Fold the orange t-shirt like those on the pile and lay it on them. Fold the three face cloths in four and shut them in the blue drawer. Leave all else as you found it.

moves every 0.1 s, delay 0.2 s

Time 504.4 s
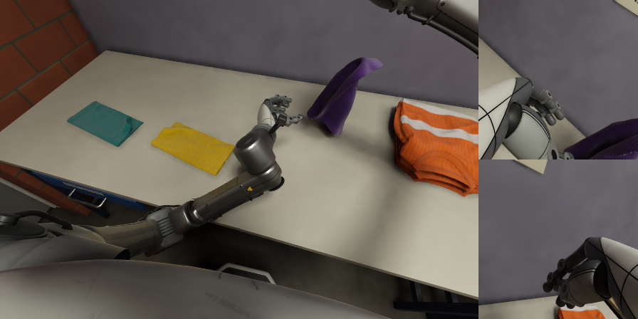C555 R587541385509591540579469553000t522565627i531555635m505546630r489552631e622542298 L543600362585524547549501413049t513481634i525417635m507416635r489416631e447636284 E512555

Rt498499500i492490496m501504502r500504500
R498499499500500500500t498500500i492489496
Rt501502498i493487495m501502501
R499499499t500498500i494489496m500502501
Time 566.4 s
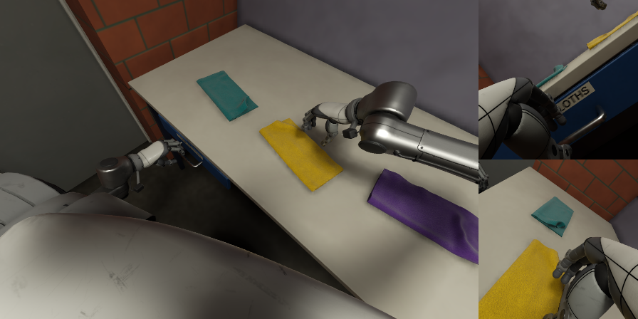C558 R561622347500600501447499585053t513516634i525586636m507586636r489586631e638569263 L439666355538585537440553440028t515472634i525428635m506427635r489426631e376613247 E522558

L505509504
L505509504
L505509504
L505509504
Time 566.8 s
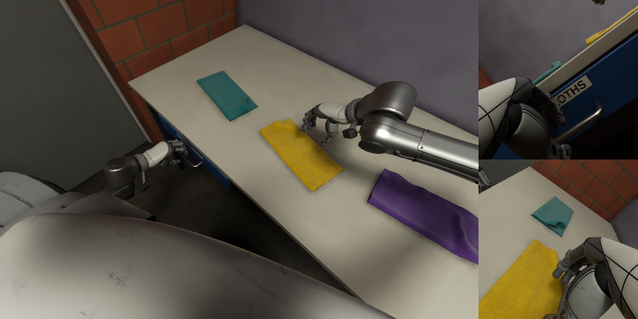C558 R561622347500600501447499585053t513516634i525586636m507586636r489586631e638569263 L441671357538585537440553440028t515472634i525428635m506427635r489426631e380616249 E522558

L504507502
L503505501
L502502500
hold
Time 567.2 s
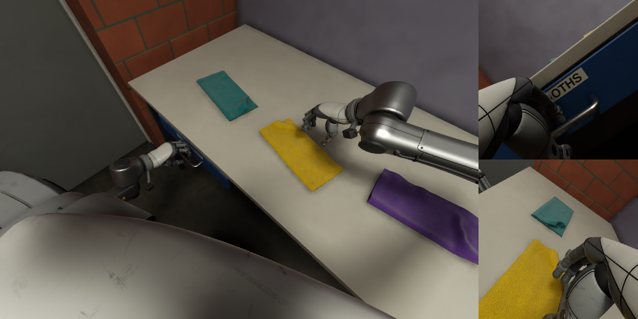C558 R561622347500600501447499585053t513516634i525586636m507586636r489586631e638569263 L443675359538585537440553440027t515472634i525428635m506429635r489426631e382619251 E522558

Lm500497501
hold
Lt500498500i500502500m500500501r500502500
Li500501500m500499501r500503500
Lt501489497i500506498m500502499
Lt502480494i499511497m500505498
